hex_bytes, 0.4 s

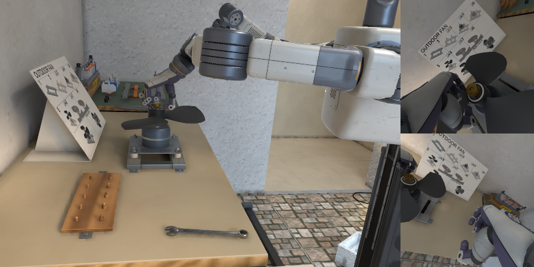R 2 158 1283, 0 100 0, -100 0 9, 24, tips 17 20 106, 16 73 108, 6 44 74, -10 40 66, -22 39 60. L -116 260 1023, -4 100 1, 99 4 -15, 19, tips 15 -23 105, 17 -71 107, 6 -44 74, -10 -40 66, -21 -39 59. Base. Camera 414, 2 31 95, 100 -6 0

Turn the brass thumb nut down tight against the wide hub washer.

800800800800800800C0E8008008008008008008008008008008008008008008008E57C27FF800800800C8480580880D7FC7ED7FD800800800800800800800800800800800800
